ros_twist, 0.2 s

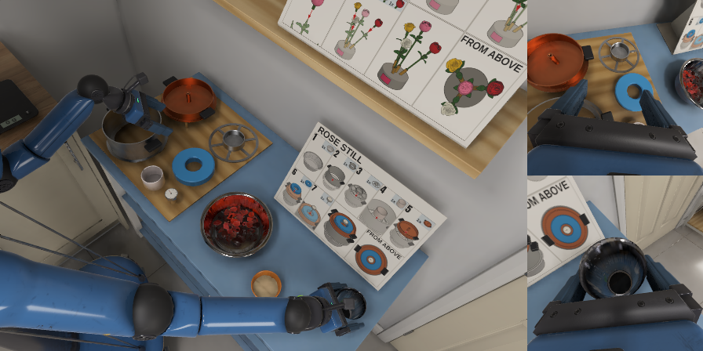R 757 -422 62, 78 -10 -62, -13 -99 0, 94. L 488 273 188, 69 -7 -72, -10 -100 0, 94. Base. Camera 389 -522 1050, 28 47 -83, 90 -42 6

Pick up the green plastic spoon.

right_twist: {linear: {x: 0.000, y: 0.000, z: 0.000}, angular: {x: 0.00, y: 0.00, z: 0.00}}
right_gripper: {position: 0.094}
left_twist: {linear: {x: 0.000, y: 0.000, z: 0.000}, angular: {x: 0.00, y: 0.00, z: 0.00}}
left_gripper: {position: 0.094}
cmd_vel: {linear: {x: 0.000, y: 0.000}, angular: {z: 0.00}}
